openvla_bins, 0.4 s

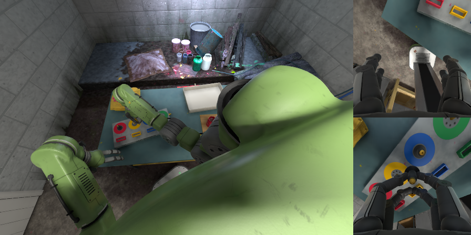R -256 16 786, 0 52 85, 91 36 -22, 12, tips 18 -13 146, 18 15 146, -18 6 144, -18 -6 144. L -332 222 547, 0 49 87, 80 -52 30, 126, tips 18 74 147, 18 -74 147, -18 -74 147, -18 74 147. Base. Head -37 60. Camera 799, 0 -49 -87

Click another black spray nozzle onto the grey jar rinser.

89 143 144 132 129 127 0 128 128 128 128 128 128 128 128 128 128 128 128 128 128 128 128 128 128 255 128 128 128 128 128 128 128 128 128 128 128 128 128 128 128 128 128
